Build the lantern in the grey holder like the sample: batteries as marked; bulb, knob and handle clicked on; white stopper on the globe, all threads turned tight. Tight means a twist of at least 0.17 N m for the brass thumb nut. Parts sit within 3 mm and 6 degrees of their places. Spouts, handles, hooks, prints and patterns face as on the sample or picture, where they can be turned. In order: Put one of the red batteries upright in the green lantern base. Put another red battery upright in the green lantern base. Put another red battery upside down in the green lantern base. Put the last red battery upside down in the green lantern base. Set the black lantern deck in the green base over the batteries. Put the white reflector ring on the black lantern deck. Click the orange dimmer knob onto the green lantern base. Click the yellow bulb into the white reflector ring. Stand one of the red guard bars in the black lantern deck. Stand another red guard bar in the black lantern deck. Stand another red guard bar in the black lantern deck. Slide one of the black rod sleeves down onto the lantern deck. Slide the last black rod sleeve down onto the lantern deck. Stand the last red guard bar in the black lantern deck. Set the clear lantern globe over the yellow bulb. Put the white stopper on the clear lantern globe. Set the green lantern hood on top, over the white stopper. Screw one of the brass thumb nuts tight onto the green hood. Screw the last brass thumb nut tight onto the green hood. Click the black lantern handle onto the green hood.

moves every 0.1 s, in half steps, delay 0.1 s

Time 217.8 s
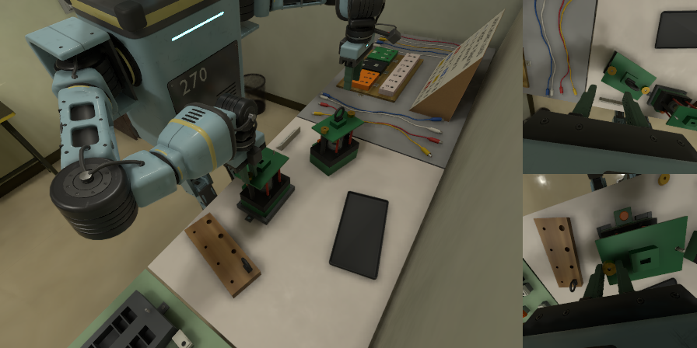C549 R477646369501600499578500563021e430583309 L555621432500600500441500419048e555578508

R501500504503610500500
R501500504503610500500
R503500506503612500500
R503500506503612500500
R503500506503612500500e496514501
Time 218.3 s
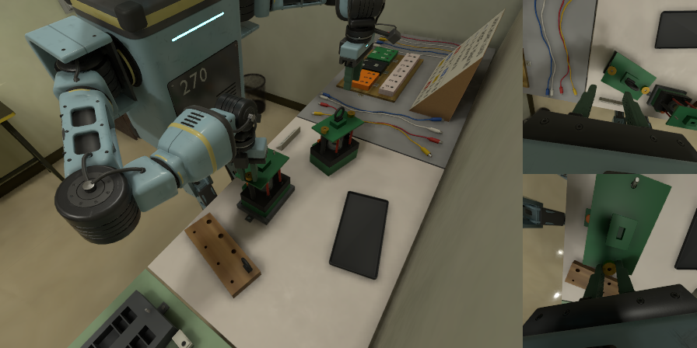C549 R477646369500600499594499466021e429587309 L555621432500600500441500419048e555579508

R503500506504612499500
R503500506504612499500
R504500504501612499500
R506500503503610500500e499516501
R504500501503610500500
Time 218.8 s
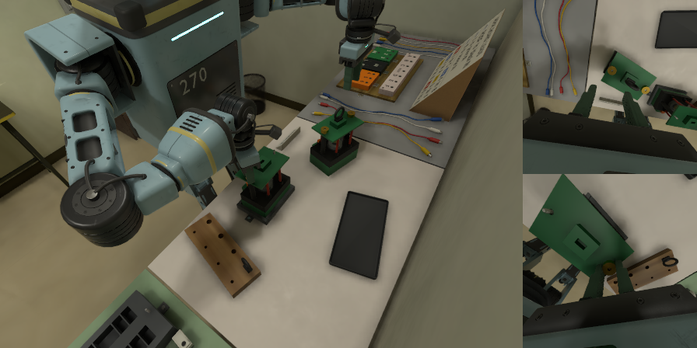C549 R477646370500600499519499402021e428591310 L555621432500600500441500419048e555578508

R504500501501612499500
R504500501501612499500
R504500501501612499500e496516504
R503500500501612499500
R504500499501612499500
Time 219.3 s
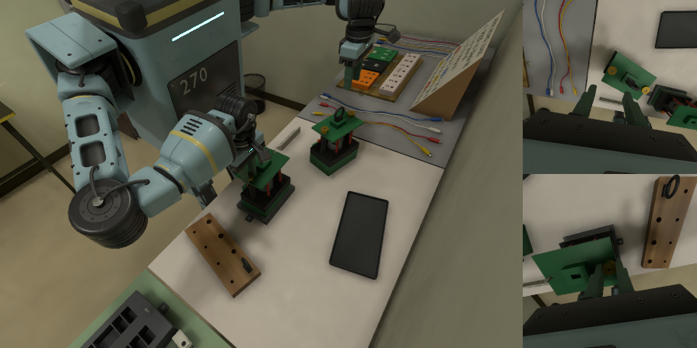C549 R477646370500600499425500434021e428596311 L555620433500600500441500419048e555578508

R503500497501612499500
R503500497501612499500e494516503
R500500497501608499500
R501500499501588499500
R501500499500562500500
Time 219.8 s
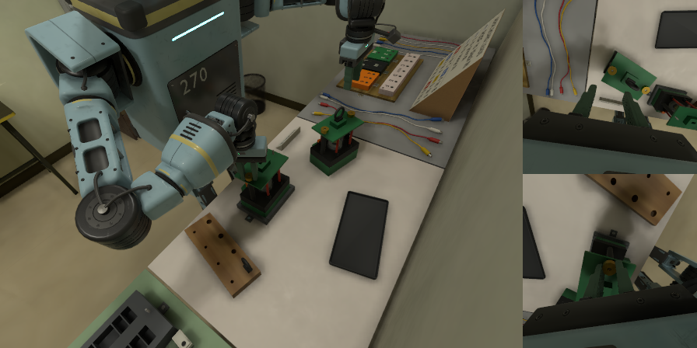C549 R477646370501600499403501524021e426602312 L555621432500600500441500419048e555578508

R501500499500532500500
hold
hold
hold
hold
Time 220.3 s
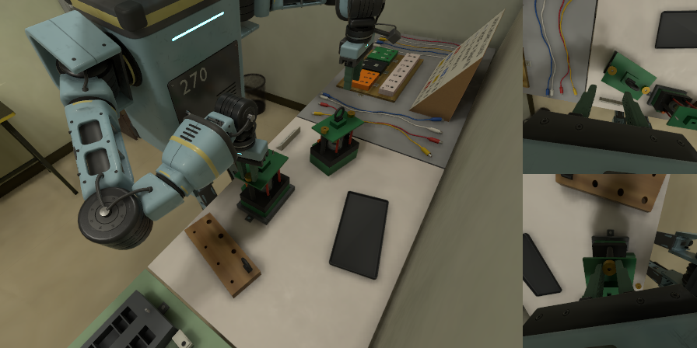C549 R477646370501600499407501537021e426603313 L555621432500600500441500419048e555578508

R501500499500480500510
R501500499500454500500
R500500500500424500500
R499500501500402500500e503476492
R500498500500390500500
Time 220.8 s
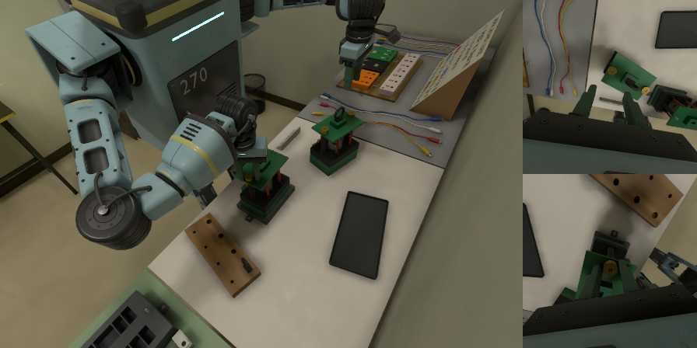C549 R477646370501600499401501487031e427600312 L555621432500600500441500419048e555579508

R500498500500388500500
R500500500500388500500
R500500500499388499500
R500500500499388499500e504476496
R500500500500388500500
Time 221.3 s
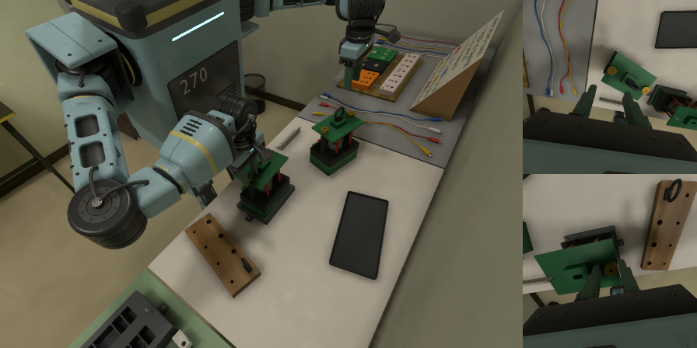C549 R477646370501600499461500408031e428594310 L555621432500600500441500419048e555578508

R500500500500388500500
R500500500499388499500
R500500500499388499500
R500500500499388499500
R500500500499390499500e506478497
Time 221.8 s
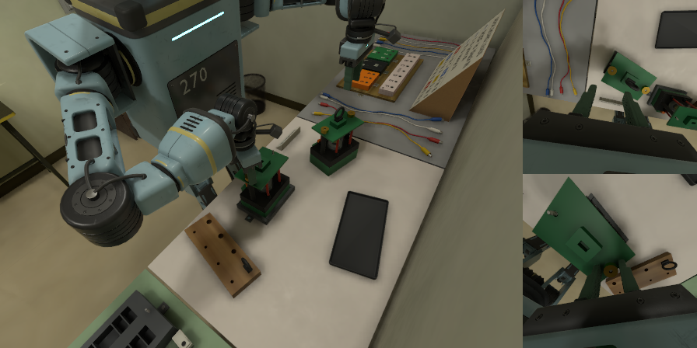C549 R477646370501600500560499420031e428590309 L555621432500600500441500419048e555578508

R500500500500390500500
R500500500499388501500
R500498500499388499500
R501498501499388499500
R500500500499388499500
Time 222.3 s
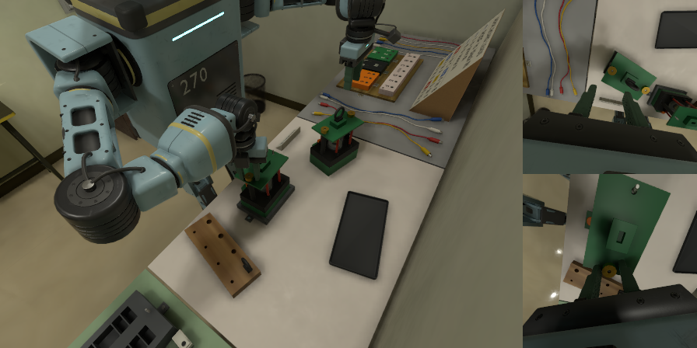C549 R477646370501600500599499510031e430585309 L555621432500600500441500419048e555578508

R500500500499388499500e506480500
R500500500500388500500
R500500500500388500500
R500500500499388499500
R500500500499388499500
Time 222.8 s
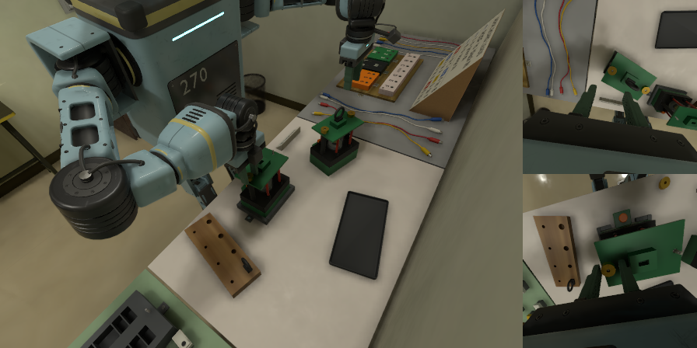C549 R477646370501600500541500591031e431581309 L555621432500600500441500419048e555579508

R500500500499388499500
R500500500499388499500e504480501
R500500500499394499500
R500500500500414500500
R500500500500442500479
